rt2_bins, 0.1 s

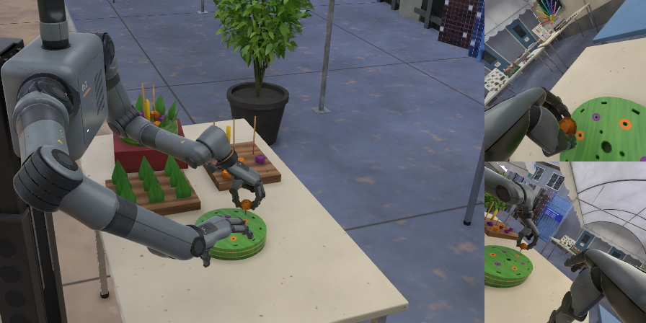R 470 -166 172, 29 41 -87, 66 57 49, 96, tips 17 -13 122, 29 106 123, 6 107 125, -18 107 121. L 516 145 104, -1 -1 -100, -100 -1 1, 28, tips 17 -24 124, 25 -68 124, 6 -68 124, -13 -42 57. Base. Camera 547 -1357 1038, -3 88 -47, 100 5 3

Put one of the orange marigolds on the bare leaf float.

0 128 128 128 128 128 128 0 128 128 128 128 128 128 128 128 128 128 128 128 128 128 125 128 128 128 221 129 127 128 128 128 128 128 129 128 128 127 128 128 128 128
